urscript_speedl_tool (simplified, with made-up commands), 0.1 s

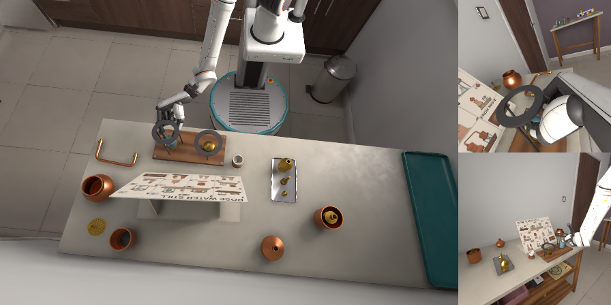R -217 850 406, -6 58 -81, -100 2 9, 6, tips 22 46 176, 23 83 177, 9 64 89, -15 60 80, -31 59 72. Base. Camera 940, 4 93 36, 100 -5 0

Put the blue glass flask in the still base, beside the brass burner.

speedl(in_tool([-0.013, -0.002, 0.009, 0.00, 0.00, 0.00]), a=5)
rq_move(255)
set_thumb([0.000, 0.000, 0.000])
set_index([0.000, 0.000, 0.000])
set_middle([0.000, 0.000, 0.000])
set_ring([0.000, 0.000, 0.000])
set_little([0.000, 0.000, 0.000])
set_base([0.000, 0.000, 0.00])
